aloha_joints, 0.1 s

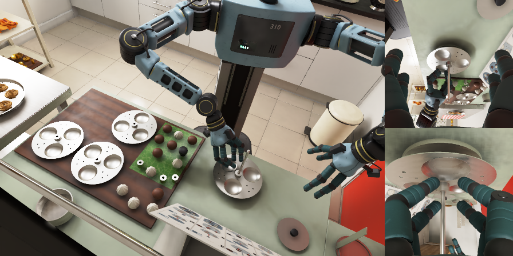R joints 79 48 -106 117 -137 33 131, 484 -39 64, 45 54 -71, -77 64 0, 22, tips 19 -19 131, 19 19 131, -19 19 131, -19 -19 131. L joints 107 34 -115 67 -49 78 9, 565 171 190, -10 -37 -92, 97 -26 0, 112, tips 19 66 131, 19 -66 131, -19 -66 131, -19 66 131. Torso joints 679. Base. Camera 973 -187 776, -65 -1 -76, -12 99 9
[1.869, 0.602, -1.999, 1.162, -0.856, 1.361, 0.160, 1.00, 0.019, 0.066, 0.131, 0.019, -0.066, 0.131, -0.019, -0.066, 0.131, -0.019, 0.066, 0.131, 1.387, 0.846, -1.851, 2.038, -2.395, 0.571, 2.294, 0.20, 0.019, -0.019, 0.131, 0.019, 0.019, 0.131, -0.019, 0.019, 0.131, -0.019, -0.019, 0.131, 0.679, 0.000, 0.000, 0.000]

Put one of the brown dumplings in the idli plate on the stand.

[1.868, 0.601, -1.999, 1.161, -0.856, 1.361, 0.160, 1.00, 0.019, 0.066, 0.131, 0.019, -0.066, 0.131, -0.019, -0.066, 0.131, -0.019, 0.066, 0.131, 1.388, 0.853, -1.851, 2.044, -2.393, 0.572, 2.291, 0.20, 0.019, -0.019, 0.132, 0.019, 0.020, 0.131, -0.019, 0.019, 0.131, -0.019, -0.019, 0.131, 0.679, 0.000, 0.000, 0.000]
